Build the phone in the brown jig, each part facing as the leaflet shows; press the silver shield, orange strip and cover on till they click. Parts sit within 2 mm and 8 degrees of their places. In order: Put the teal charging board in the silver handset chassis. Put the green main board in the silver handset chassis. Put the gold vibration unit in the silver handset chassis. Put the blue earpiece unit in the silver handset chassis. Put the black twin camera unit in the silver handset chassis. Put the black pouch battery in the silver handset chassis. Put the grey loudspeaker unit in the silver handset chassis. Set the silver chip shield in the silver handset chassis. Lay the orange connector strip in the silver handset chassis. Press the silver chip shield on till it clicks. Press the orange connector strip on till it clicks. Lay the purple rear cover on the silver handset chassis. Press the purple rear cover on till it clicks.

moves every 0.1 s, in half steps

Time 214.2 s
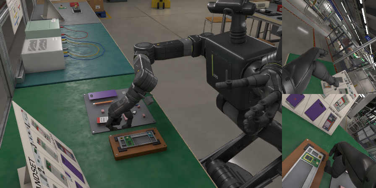C528 R478654462497600501405497470008t517530606i518563608m506543574r490540566l479539559e503607549 L549569373404515476475489596096t515512623i521394624m504394625r487393622l472396602e633619386

R518502576
R523502599
R527504611501500499500
R528504613500500497500
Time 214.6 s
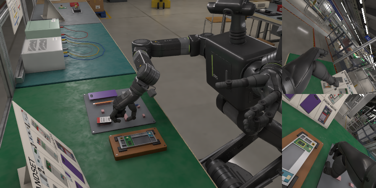C528 R482654478497600500405497470012t517527606i518566607m506543574r490540566l479539559e500608566 L549569373404515476475489596096t515512623i521394624m504394625r487393622l472396602e633619386

R528504613e502500605
R527504614e509498606
R527504614e516496605
R528506616502500496500
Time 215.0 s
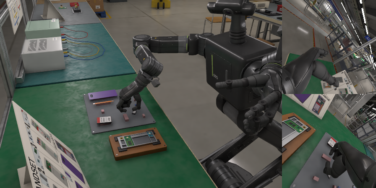C528 R487655499498600499404498471012t517527606i518566607m506543574r490540566l479539559e501608586 L549569373404515476475489596096t515512623i521394624m504394625r487393622l472396602e633619386

R530506614
R528504610
R523502593
R519502573
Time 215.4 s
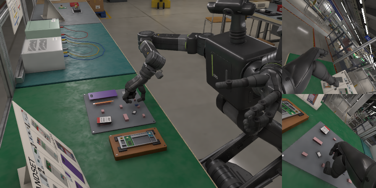C528 R492656519499600500404499471012t517527606i518566607m506543574r490540566l479539559e508609606 L549569373404515476475489596096t515512623i521394624m504394625r487393622l472396602e633620386

R512502546
R507500529
hold
R500498506
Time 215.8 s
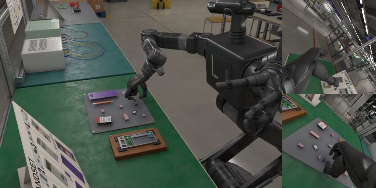C528 R493657526500600500404500470012t517527606i518566607m506543574r490540566l479539559e512609613 L549569373404515476475489596096t515512623i521394624m504394625r487393622l472396602e633620386

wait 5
R501500501
hold
hold
R500508500500502500500e497496500
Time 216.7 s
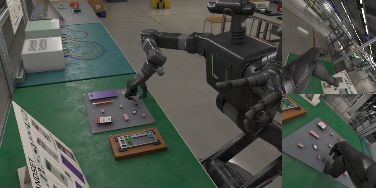C528 R493657526500600500404500471012t517527606i518566607m506543574r490540566l479539559e512609613 L549569373404515476475489596096t515512623i521394624m504394625r487393622l472396602e633620386

R500516500
R500528500500502500500
R501534501500502500500
R501532501
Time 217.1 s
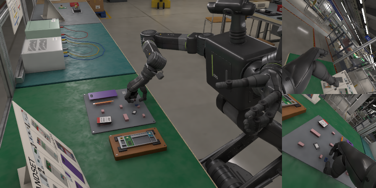C528 R493661525500600500404500472012t517527606i518566607m506543574r490540566l479539559e511610612 L549569373404515476475489596096t515512623i521394624m504394625r487393622l472396602e633620386

R500522503
R501512501
R500506503
R501502501
